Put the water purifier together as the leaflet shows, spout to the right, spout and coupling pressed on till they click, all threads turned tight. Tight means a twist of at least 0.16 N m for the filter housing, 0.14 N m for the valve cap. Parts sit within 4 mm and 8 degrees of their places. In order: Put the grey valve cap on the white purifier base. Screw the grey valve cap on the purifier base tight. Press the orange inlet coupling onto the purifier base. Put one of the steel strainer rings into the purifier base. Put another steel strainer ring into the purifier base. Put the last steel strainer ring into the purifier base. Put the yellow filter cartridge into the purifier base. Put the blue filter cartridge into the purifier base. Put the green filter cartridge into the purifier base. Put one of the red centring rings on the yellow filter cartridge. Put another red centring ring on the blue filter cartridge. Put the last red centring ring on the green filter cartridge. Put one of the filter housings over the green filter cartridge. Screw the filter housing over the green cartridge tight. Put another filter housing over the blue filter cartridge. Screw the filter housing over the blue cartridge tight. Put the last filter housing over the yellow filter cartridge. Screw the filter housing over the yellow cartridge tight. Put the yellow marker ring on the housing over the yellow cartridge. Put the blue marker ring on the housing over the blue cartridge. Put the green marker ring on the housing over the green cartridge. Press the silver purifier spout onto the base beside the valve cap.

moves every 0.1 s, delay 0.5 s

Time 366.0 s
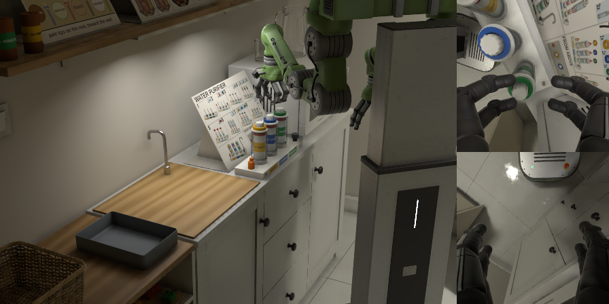C522 R636707816500600500404500471126t518426647i518574647m482574647r482426647e672672753 L537690824500600500426500567044t518530631i518471631m482470631r482530631e565653757

L473507456499462500500
L470507455499464500500
L465506458499468500500
L460504462499472500500e491499490
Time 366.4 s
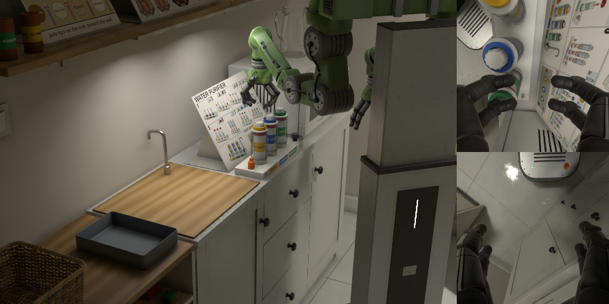C522 R636707815500600500404500471126t518426647i518574647m482574647r482426647e672672753 L527692812500600501402500518044t518530631i518470631m482470631r482530631e563657749

L457501466499476500500e486496495
L455498468500478500500e482495498
L455493469500481501500e479492499
L455489469499483501500e476489500
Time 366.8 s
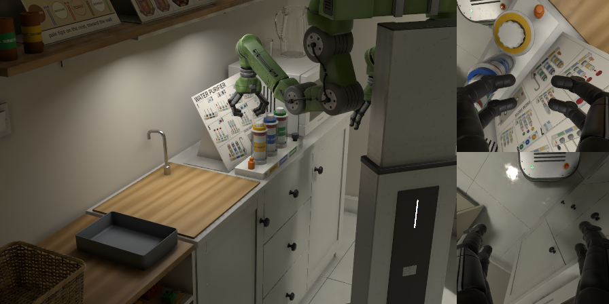C522 R636707815500600500404500471126t518426647i518574647m482574647r482426647e672672753 L514695793500600501406500465044t518530631i518470631m482470631r482530631e563661740

Re500501500 L456486470499484501500e473486500
L456484472500483501500
L454483476500482501500
L452485481500481501500
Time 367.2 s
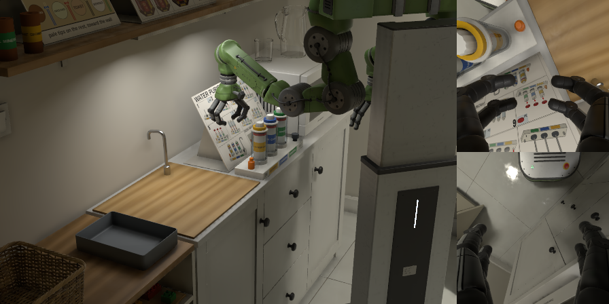C522 R636707815500600500404500471126t518426647i518574647m482574647r482426647e672672753 L498695781501600501421501438044t518530631i518470631m482470631r482530631e555658739

L449491490499478501500
L447498499499475501500
L450503507500474502500
L456505512500475502500
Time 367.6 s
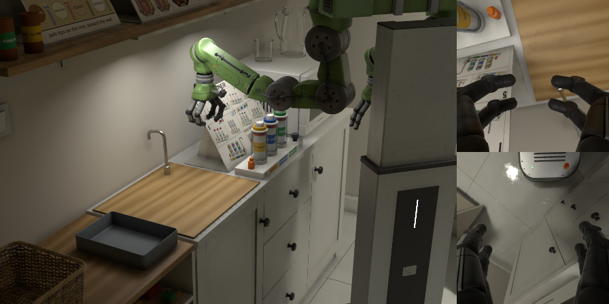C522 R636707815500600500404500471126t518426647i518574647m482574647r482426647e672672753 L476689767501600500442501418044t518530631i518470631m482470631r482530631e542652739

L467504513501481502500
L479502510501488503500
L491500505501494503500
L499499502
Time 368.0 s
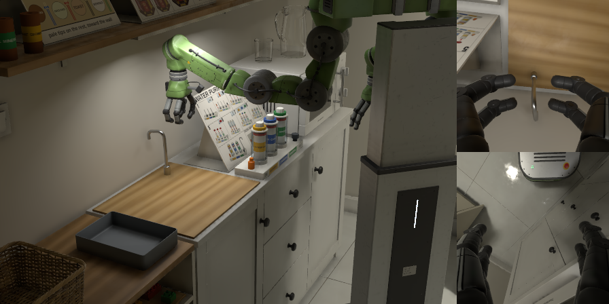C522 R636707815500600500404500471126t518426647i518574647m482574647r482426647e672672753 L453688765502600500475500403044t518530631i518470631m482470631r482530631e522649742

hold
hold
L501499501
hold
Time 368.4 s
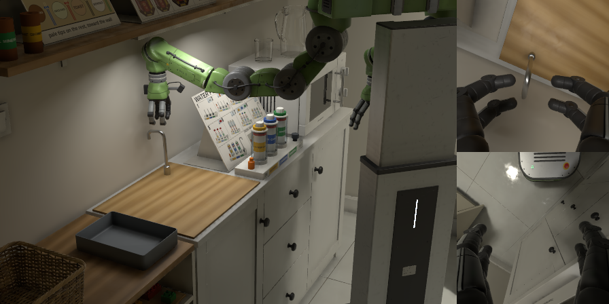C522 R636707815500600500404500471126t518426647i518574647m482574647r482426647e672672753 L443690769501600500495500400044t518530631i518470631m482470631r482530631e513647745

L501503500500500500500
L502512501
L502521501
L501528500
